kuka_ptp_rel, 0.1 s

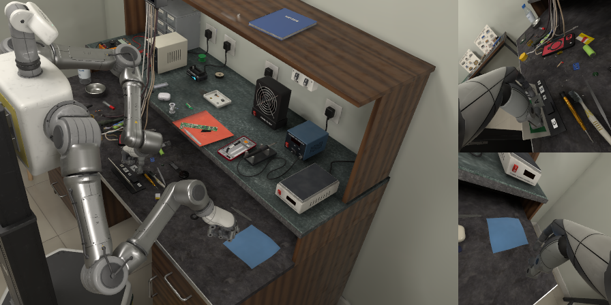R joints -20 42 2 132 9 -88 64, 388 -520 134, 0 0 -100, 69 -72 0, 8, tips 17 33 122, 19 68 124, 7 47 80, -11 44 71. L joints 80 9 -104 110 92 -97 -151, 371 -5 75, -10 1 -99, 4 -100 -2, 14, tips 16 -29 122, 18 -72 123, 7 -48 72, -11 -45 64. Torso joints 772. Base. Camera -344 -1241 1341, 55 55 -63, 75 -65 9

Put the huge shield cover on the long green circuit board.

R: PTP_REL {A1 0.00, A2 0.04, A3 0.07, A4 0.05, A5 0.08, A6 -0.06, A7 -0.01}
R: GRIP(8.2)
L: PTP_REL {A1 0.41, A2 1.47, A3 1.57, A4 -0.21, A5 1.67, A6 1.95, A7 5.33}
L: GRIP(0.0)
